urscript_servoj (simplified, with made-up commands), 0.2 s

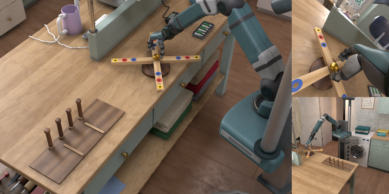R joints 1 45 93 6 1, 698 0 114, -3 2 -100, 100 -5 -3, 59, tips 15 10 125, 24 86 126, 6 82 126. Torso joints 766. Camera -441 1053 1358, 53 -46 -71, -65 -76 1
servoj([0.0257, 0.7813, 1.6313, 0.1090, 0.0258])
rq_move(97)
set_thumb([0.015, 0.010, 0.125])
set_index([0.024, 0.086, 0.126])
set_middle([0.006, 0.082, 0.126])
set_torso([0.766])

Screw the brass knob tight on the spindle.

servoj([0.0032, 0.7749, 1.6781, -0.0024, -0.3235])
rq_move(109)
set_thumb([0.015, 0.012, 0.125])
set_index([0.024, 0.084, 0.126])
set_middle([0.006, 0.079, 0.125])
